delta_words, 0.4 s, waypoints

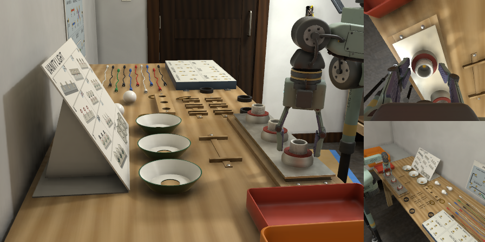R 265 337 863, 0 100 0, -97 0 26, 67. Base. Camera 1253, 0 31 95, 100 -1 0

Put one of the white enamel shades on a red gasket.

R left 42 up 50 near 6 tipnear 2 ccw 8 tipleft 7 close 43 B500500500
